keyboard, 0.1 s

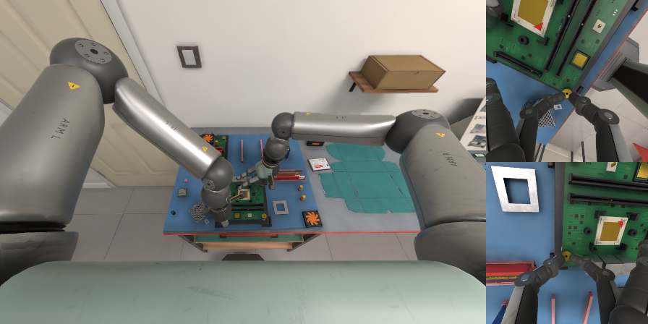R 82 625 341, -11 99 -1, -98 -11 -15, 5, tips 0 -12 145, 23 102 129, 0 11 147, -23 103 129. L -81 623 196, -4 100 7, 40 8 -91, 4, tips 0 12 145, 23 -102 129, 0 -10 146, -23 -99 132. Base. Head 0 54. Camera 691, 0 81 58, 100 0 0

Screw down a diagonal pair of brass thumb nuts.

R> q12 x1 L> q12 ring 0 0 1
